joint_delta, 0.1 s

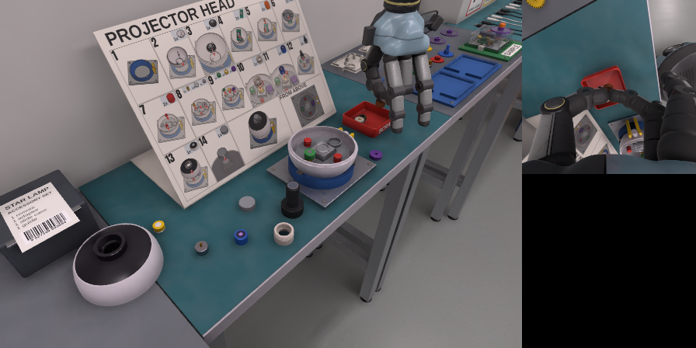R joints 81 59 50 86 -49 60 -166, 538 -593 63, -1 1 -100, -84 54 1, 0, tips 0 -12 159, 30 95 176, 0 8 161, -30 95 176. Torso joints 478. Camera 313 72 439, 49 -57 -66, -78 -62 -4

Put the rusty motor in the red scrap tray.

R499502495499495493503501t500520484i500500500m500468473r500500500
